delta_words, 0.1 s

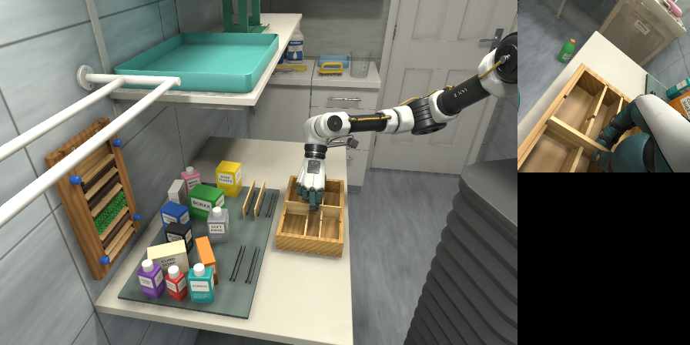R 152 629 807, 0 100 -2, -23 -2 -97, 0, tips 14 41 124, 18 55 125, 7 55 125, -10 43 56, -22 41 51. Base. Camera 696, -1 54 84, 100 2 0

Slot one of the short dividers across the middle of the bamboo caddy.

R down 3 away 1 tipaway 0t504526488i502485493m498488494r500500500l500500500 B500500500
